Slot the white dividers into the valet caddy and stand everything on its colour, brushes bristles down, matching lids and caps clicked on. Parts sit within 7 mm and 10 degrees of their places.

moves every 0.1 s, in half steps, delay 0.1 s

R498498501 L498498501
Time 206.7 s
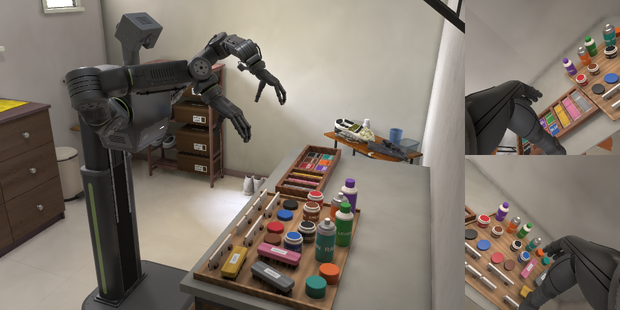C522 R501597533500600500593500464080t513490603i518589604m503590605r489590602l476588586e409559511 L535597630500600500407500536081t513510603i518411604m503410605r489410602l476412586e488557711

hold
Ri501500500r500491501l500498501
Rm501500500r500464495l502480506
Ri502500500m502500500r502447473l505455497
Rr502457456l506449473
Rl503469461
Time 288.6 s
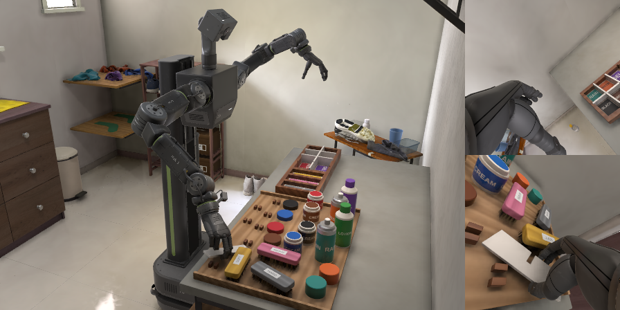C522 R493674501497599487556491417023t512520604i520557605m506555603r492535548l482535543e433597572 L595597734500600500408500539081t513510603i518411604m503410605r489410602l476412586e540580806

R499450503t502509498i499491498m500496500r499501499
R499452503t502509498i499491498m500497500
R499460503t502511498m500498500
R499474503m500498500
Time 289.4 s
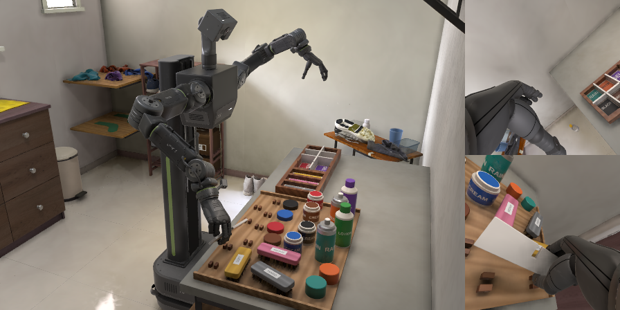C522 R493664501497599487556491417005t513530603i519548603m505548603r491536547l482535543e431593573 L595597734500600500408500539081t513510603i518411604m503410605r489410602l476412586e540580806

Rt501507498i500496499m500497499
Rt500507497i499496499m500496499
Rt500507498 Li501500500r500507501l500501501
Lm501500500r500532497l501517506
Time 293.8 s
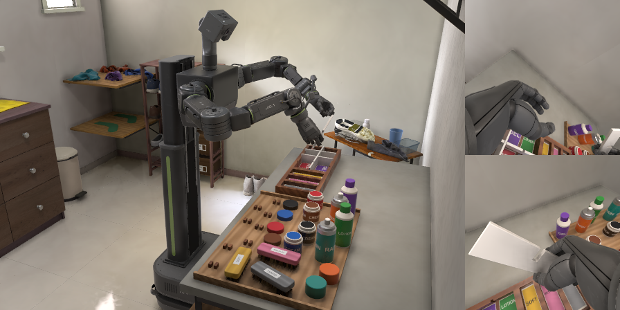C522 R582630614543573553536540416000t512532603i519543604m504545604r491536546l482535543e489600573 L599621677486513402410457507022t512478605i520443605m505443605r492467556l482467551e560595791

R567496590515508491500 L496522449456480523500
R562496584515506491500 L500518458457480522500
R549496567512504492500 L503516468465482519500
R531496543 L503510465475486512500e475620443
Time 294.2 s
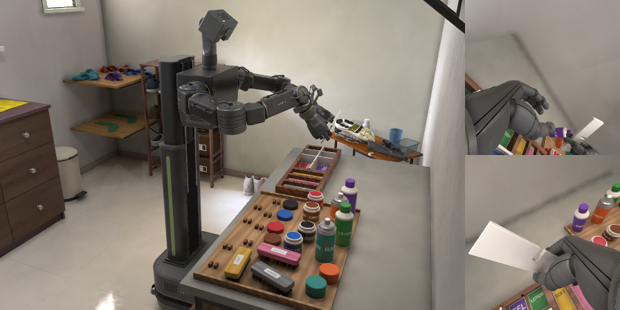C522 R593629628548566557535546418000t513532604i519543604m505545604r491536546l482535543e501598580 L599624667495489401415448510022t512478605i520443605m505443605r492467556l482467551e561620785

R513498523503502496500 L500506449e486598427
L500500434e496580416
L498496426e502566411
L498492430e504552414
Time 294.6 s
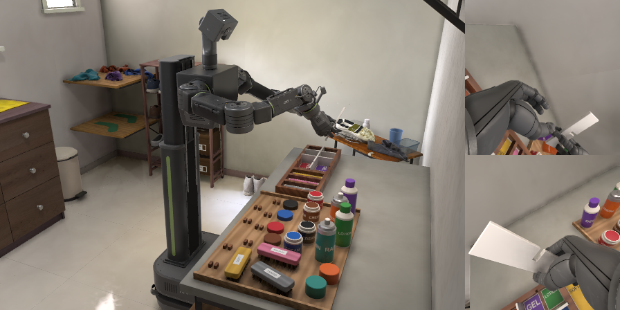C522 R597629634550563559535547419000t513532604i519543604m505545604r491536546l482535543e506599583 L600625661501479402417445511022t512478605i520443605m505443605r492467556l482467551e558637775

L499492443e500542425
L498492459e498532444
hold
R498498501
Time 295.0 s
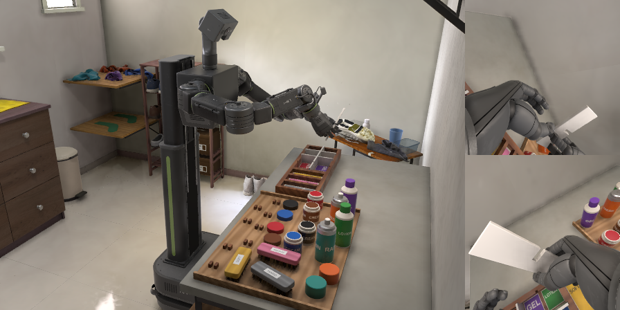C522 R597629634551563559535547419000t513532604i519543604m505545604r491536546l482535543e506599583 L600624650501478402417445511022t512478605i520443605m505443605r492467556l482467551e558645762

hold
hold
hold
L499498498497502499500
L500500496494504496500e494508492
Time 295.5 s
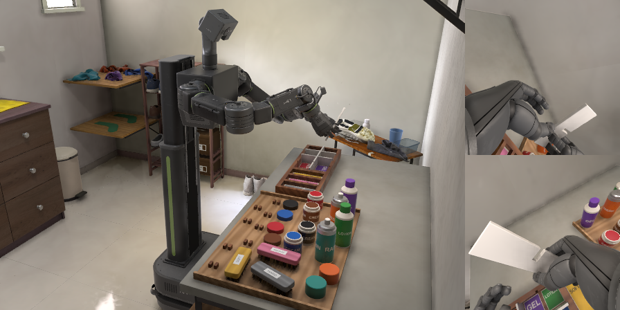C522 R597629634551563559535547419000t513532604i519543604m505545604r491536546l482535543e506599583 L600624649501478402417445511022t512478605i520443605m505443605r492467556l482467551e558646761

L503500492492508493500e493512490
L502500490491508491500
L504500489489510492500
L503500488489510492500
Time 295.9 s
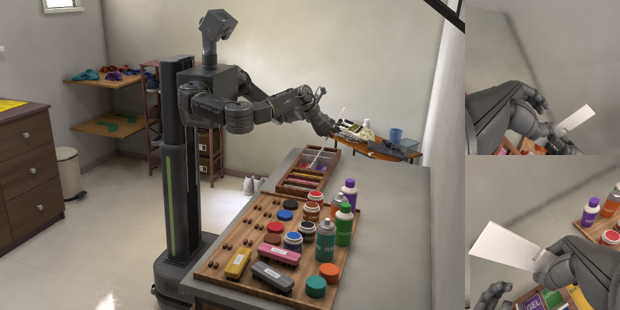C522 R597629634551563559535547419000t513532604i519543604m505545604r491536546l482535543e506599583 L601624648497474403416448516022t512478605i520443605m505443605r492467556l482467551e557648760

L503500488489510492500
L503500488489510492500
L502502490489510492500
L502500490490510494500
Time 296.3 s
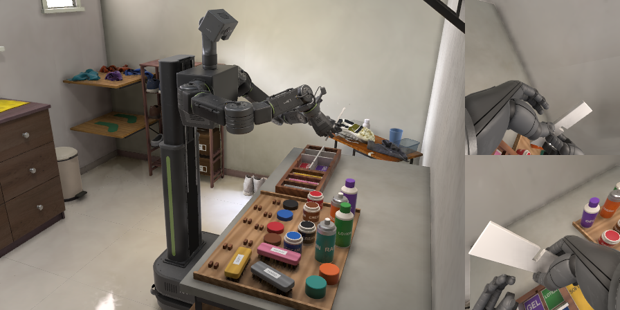C522 R597629634551563559535547419000t513532604i519543604m505545604r491536546l482535543e506599583 L601624646490469405415453524022t512478605i520443605m505443605r492467556l482467551e558647759

Rt503510496m500492495 L502498486492508493500
L499494478493506494500
L495490471
L492486464
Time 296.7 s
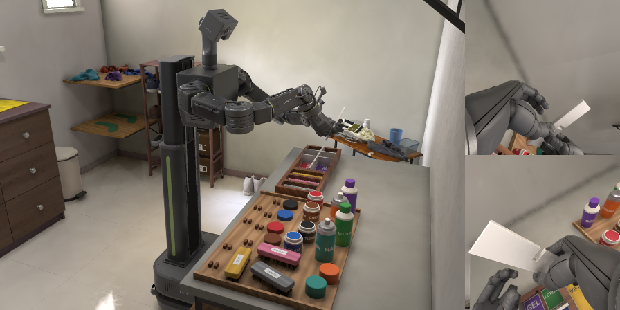C522 R597629634551563559535547419000t513532603i519543604m506544604r491536546l482535543e506599583 L602624643485465408415458530022t512478605i520443605m505443605r492467556l482467551e559646757

L491484462
L492484464t500496500i500502501m500503500
L493488475t500493500i500504501m500505500
L495492485i500505500m500505500
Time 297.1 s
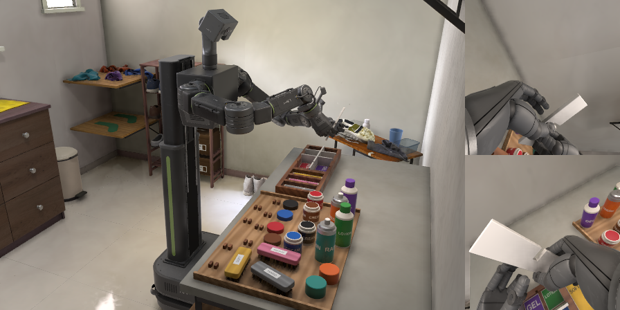C522 R597629634551563559535547419000t513532603i519543604m506544604r491536546l482535543e506599583 L601622637484464408415458531019t512476605i520444606m505445605r492467556l482467551e560647751

Lt500494500i500507500m500505500
Lt500494500i500507500m500505500
Lt500494500i500506500m500505500
Lt500499499i500507499m500506499
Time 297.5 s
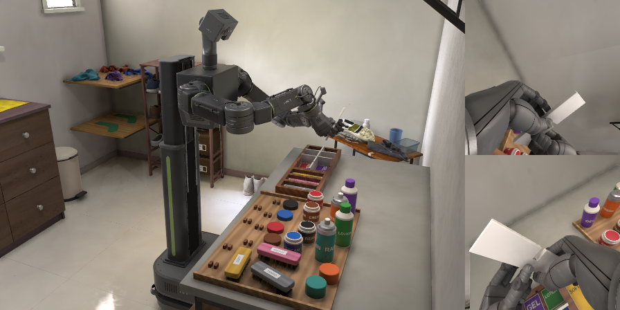C522 R597629634551563559535547419000t514532603i519543604m506544604r491536546l482535543e506599583 L601621636484465408415458531007t512470605i520451606m505450606r492467556l482467551e560647750

Li500502499m500504500
Lt501490497i499504498m500503498r500500499l500500499
Lt502482494i498505497m500504497r500500498l500500498
Lt502478492i498508497m499506496r500500497l501500498
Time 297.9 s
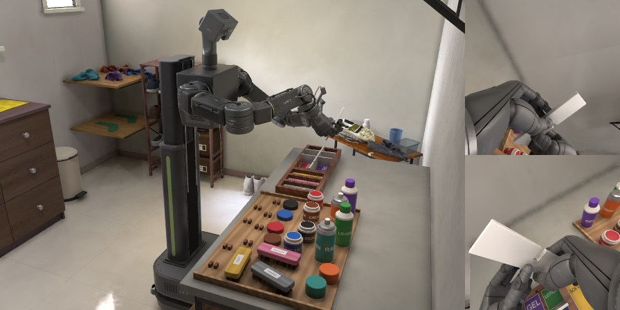C522 R597629634551563559535547419000t514532603i519543604m506544604r491536546l482535543e506599583 L601621636484465408415458531003t512469605i520454605m505453605r492467555l482467550e560647750

Lt502481493i498509497m499507496l501500498
Lm499508496r500500497l501500498
Rt501505499i500499500m499496498 Li498510496l501500498
Rt499500500i500499500m500499500 Lr500500498l500500498
Rt500499500i500501500m500501500 Lr500500498l500500498
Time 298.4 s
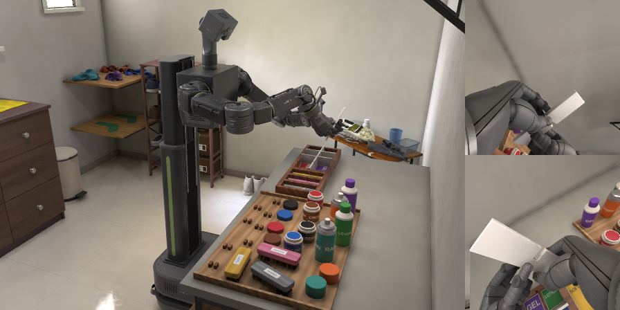C522 R597629634551563559535547419000t514532603i519543604m506544604r491536546l482535543e506599583 L600621636484465408415458531001t512467605i520453606m505453605r492467552l483467547e560647750

Rt500499500i500502500m500501500
Rt501498500i500503500m500502499 Lr500500498l500500498
Rt501497500i500503500m500502499
Rt500491500i501512500m500512499r500498502l500500502
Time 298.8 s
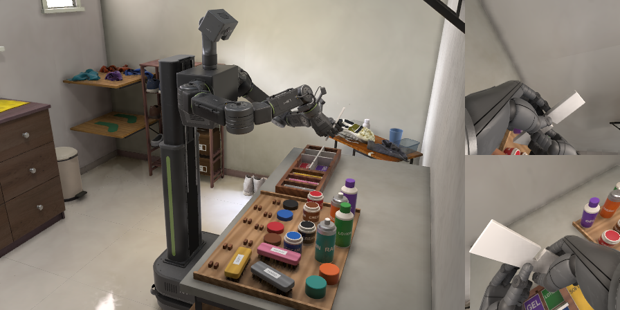C522 R597629634551563559535547419004t514530604i520546604m507547604r491536547l482535543e506599583 L600621636484465408415458531001t512467605i520454606m505453605r492467549l482467545e560647750

Rt499485501i500517501m501519500r501497503l500499503
Rt499483501i500518501m499520501r500499504l501498505 Lr500499499l500499499
Rt499489500m499511501r500500503
Rt500495500m498503501r500501504l500500502
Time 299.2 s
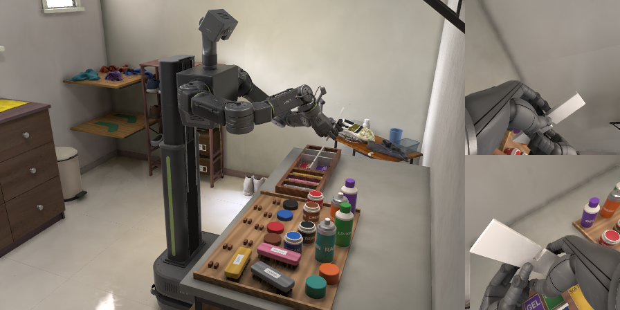C522 R597629634551563559535547419039t513514605i520564605m507567605r492534550l482533547e506599583 L601621636484465408415458531001t512467605i520454605m505453605r492466548l482466544e560647750

Rl500500501
Ri500501500r500500503l500500501 Lr500499499l500499500
Rl500500501
Rl500500501
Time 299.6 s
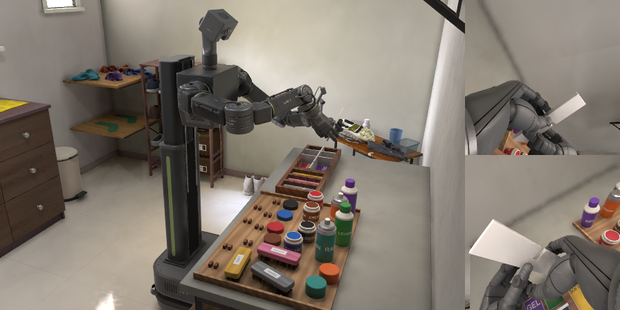C522 R597629634551563559535547419043t513511604i520567605m505568605r492534554l482533549e506599583 L601621636484465408415458531001t512467605i520454605m505453605r492466547l482465543e560647750

Rr500500501
R496496497l501500501 Lt503482493r499499500
R494494487
R492488477
R489484468
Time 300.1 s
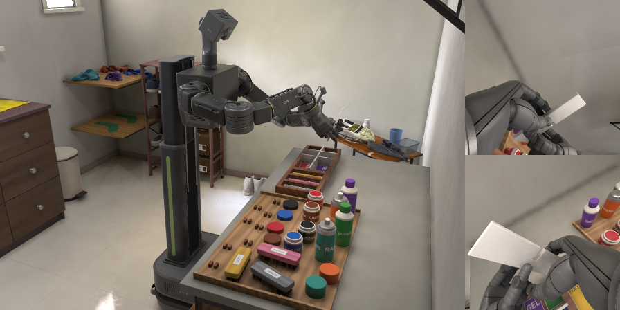C522 R597629633551563559535547419043t513511604i520567605m505568605r492534555l482533550e506599583 L601621636484465408415458531001t512467605i520454605m505453605r491465547l482465543e560647750

R487478462
R482474458
R480470454
R479470450
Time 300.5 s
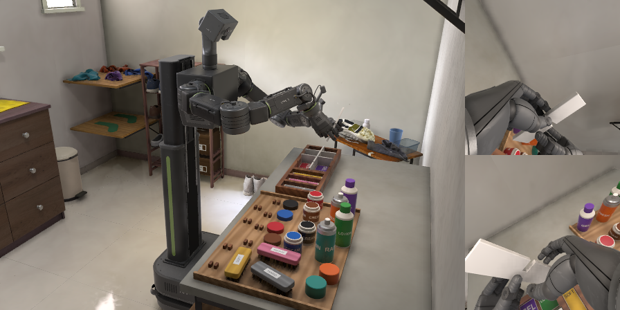C522 R595625627551563559535547419043t513511604i520567605m505568605r492534555l482533550e501598579 L601621636484465408415458531001t512467605i520454605m505453605r491464547l482465543e560647750

R473466442
R461458428e444482471 Le501498497
R453458423
R450464431
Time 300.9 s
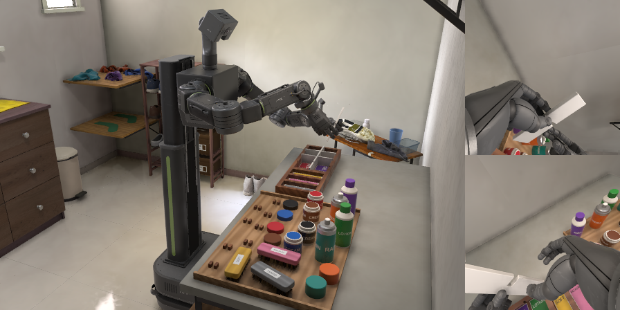C522 R591621618551563559535547419043t513511604i520567605m505568605r492534555l482533550e495597576 L601621636484465408415458531001t512467605i520454605m505453605r491464547l482465543e560647750

R454474449496492500500
R464482466487482500500
R467488476478470501500
R461490479471462500500
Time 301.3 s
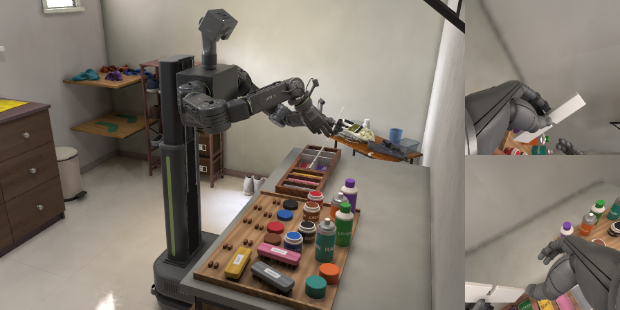C522 R583616608548565559539544419043t513511604i520567605m505568605r492534555l482533550e485595572 L600621636484465408415458531001t512467605i520454605m505453605r491464547l482465543e560647750

R446490475465454501500
R433490470462450500500
R424490465461448501500
R419490465461448501500 Lt504482493
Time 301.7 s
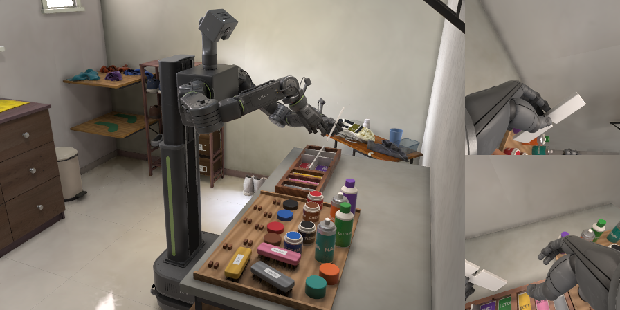C522 R576615604535575556556532423043t513511604i520567605m505568605r492534555l482533550e479594570 L601621636484465408415458531001t512467605i520454605m505453605r491464547l482465543e560647750

R419490465461448501500
R418490468461446503500
R418492468461446503500
R418492468461446501500
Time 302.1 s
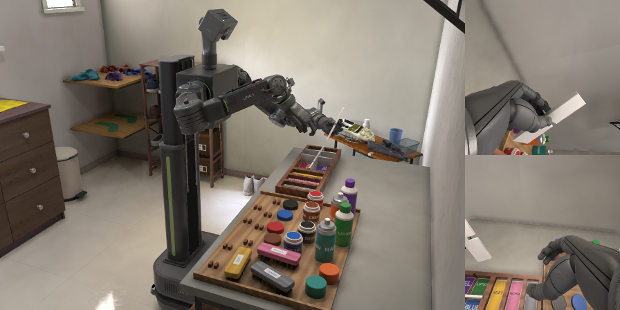C522 R561614597518587545578515440043t513511604i520567605m505568605r492534555l482533550e464594568 L600621636484465408415458531001t512468605i520454605m505453605r491464547l482465543e560647750

R418492468461448501500
R417492469461448501500
R417492469461448501500
R417492469459446502500
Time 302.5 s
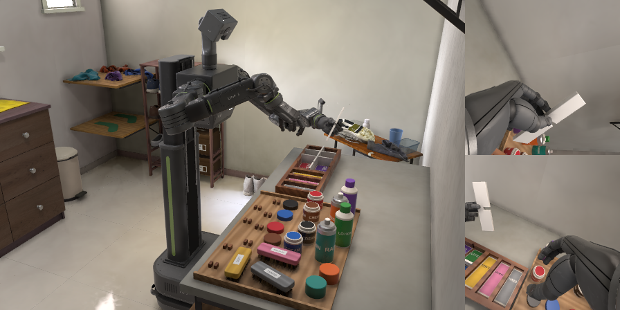C522 R548613591507596529593504463043t513511604i520567605m505568605r492534555l482533550e452594568 L600621636484465408415458531001t512468605i520454605m505453605r491464547l482465543e560647750

R419492470461448503500
R422494471461450503500
R433494476468456502500
R449496482477468502500
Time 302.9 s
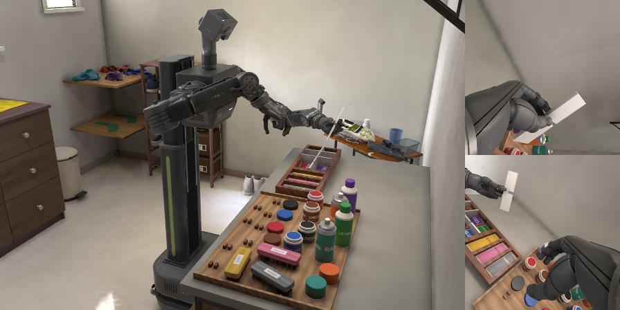C522 R535612585502600508599499490043t513511604i520567605m505568605r492534555l482533550e441595570 L600621636484465408415458531001t512468605i520454605m505453605r491464547l482465543e560647750

R467496491486480502500
R483498497
hold
hold
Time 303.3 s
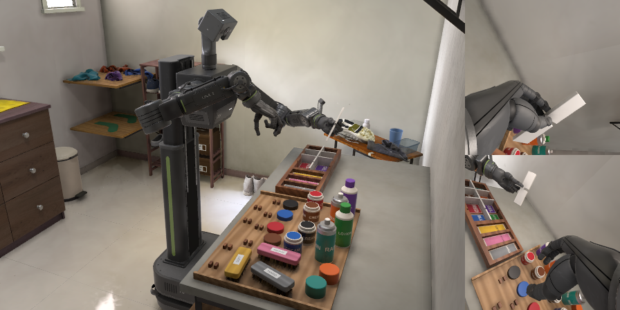C522 R530612583500600500600500501043t513511604i520567605m505568605r492534555l482533550e437595571 L600621636484465408415458531001t512468605i520454605m505453605r491464547l482465543e560647750

hold
L499498503504504494500
L499498503507510486500
L501496502513518472500
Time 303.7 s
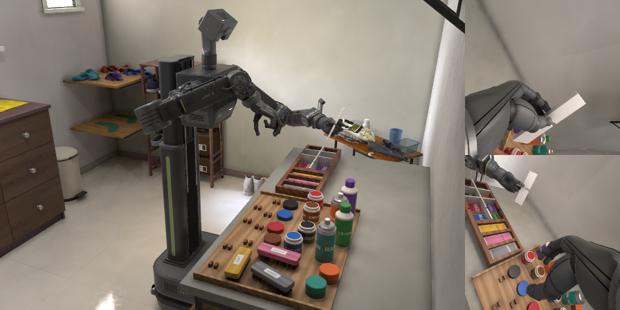C522 R530612583500600500600500502043t513511604i520567605m505568605r492534555l482533550e437595571 L600621636483466408414459531001t512468605i520454605m505453605r491464547l482465543e560646750

L504494503517524461500
L506492504523528454500
L507494506523530451500
L508492507524530449500
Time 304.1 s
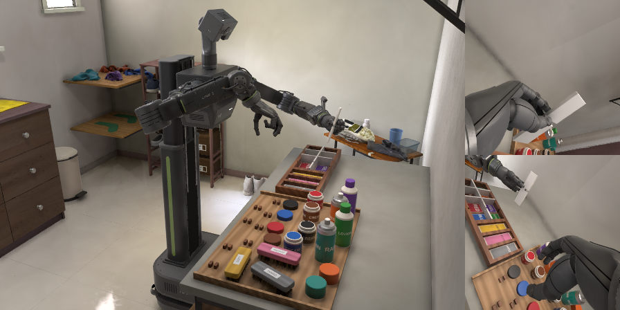C522 R530612583500600500600500502043t513511604i520567605m505568605r492534555l482533550e437595571 L600621635465480409412474539001t512467605i520454605m505453605r491464547l482465543e569632754

L508492507526532448500
L507492506526532448500
L506492504526532448500
L504492503526532448500
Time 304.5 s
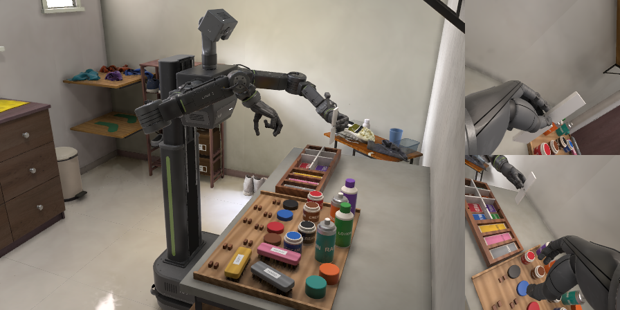C522 R530612583500600500600500502043t513511604i520567605m505568605r492534555l482533550e437595571 L600621635447504415415493552001t512467605i520454605m505453605r491464547l482465543e577607753

L503492501526532448500
L501492502526532448500
L500492500526532448500
L497492499526532448500
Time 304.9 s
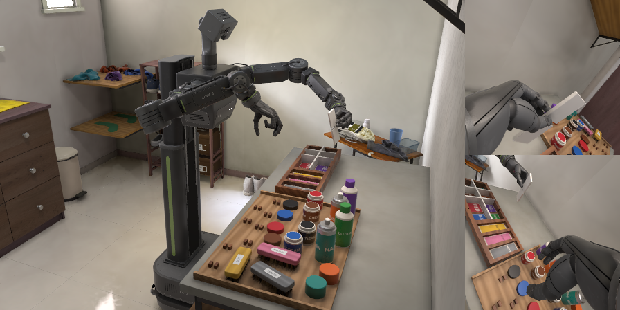C522 R530612583500600500600500502043t513511604i520567605m505568605r492534555l482533550e437595571 L601621636438532428426507567001t512467605i520454605m505453605r491464547l482465543e578590747

L497492499526532448500
L496492497526532448500
L496492497524532449500
L496492497524532449500
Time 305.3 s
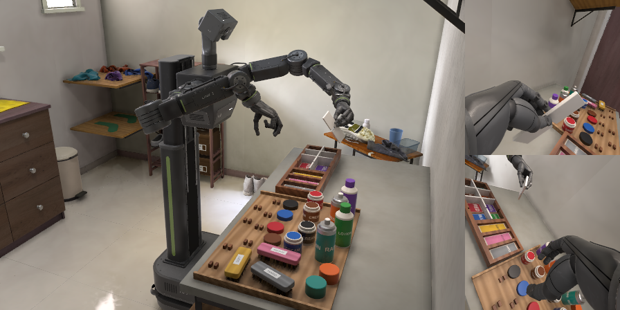C522 R530612583500600500600500502043t513511604i520567605m505568605r492534555l482533550e437595571 L601621636440559445442516580001t512468605i520454605m505453605r491464547l482465543e576580740

L495492498524534447500
L495492498524532447500
L495494498524532447500
L495494498526532448500
